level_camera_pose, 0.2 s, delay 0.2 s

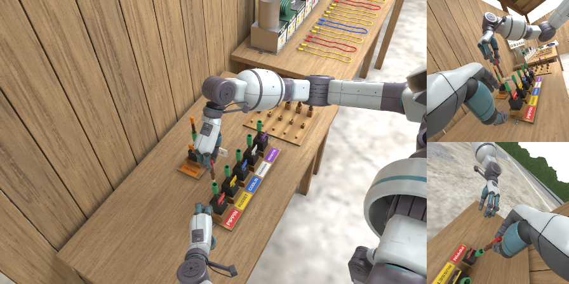R -76 934 750, -1 100 -1, -50 -1 -87, 0, tips 21 43 153, 24 73 154, 8 55 79. L -84 1028 564, 11 83 55, 15 54 -83, 68, tips 21 -14 153, 30 -102 155, 6 -102 155. Base. Camera 1242, -5 74 67, 100 7 0
R481733438499600499450499413000t500500500i500500500m500500500 L479757391511583555515554417068t500500500i500500500m500500500 B500500500

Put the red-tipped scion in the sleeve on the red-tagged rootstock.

R482741437499600497450497413000t501509497i502492498m500499500
